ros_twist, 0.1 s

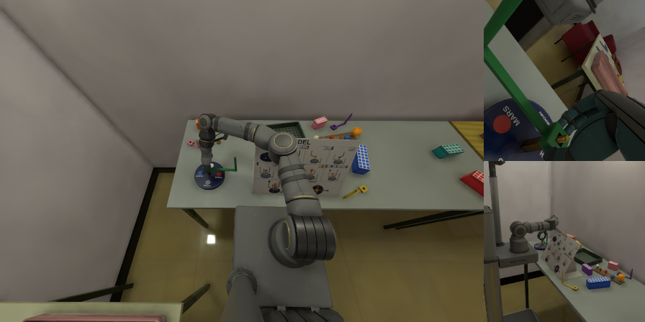R 366 328 92, -1 17 -99, -100 3 1, 25, tips 12 20 104, 17 58 105, 3 58 105. Base. Camera 8 161 752, 52 1 -86, 2 -100 0

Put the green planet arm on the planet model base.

twist: {linear: {x: 0.001, y: 0.003, z: -0.082}, angular: {x: 0.00, y: 0.00, z: 0.00}}
gripper: {position: 0.011}
thumb: {thumb_x: 0.000, thumb_y: 0.000, thumb_z: 0.000}
index: {index_x: 0.000, index_y: 0.000, index_z: 0.000}
middle: {middle_x: 0.000, middle_y: 0.000, middle_z: 0.000}
cmd_vel: {linear: {x: 0.000, y: 0.000}, angular: {z: 0.00}}
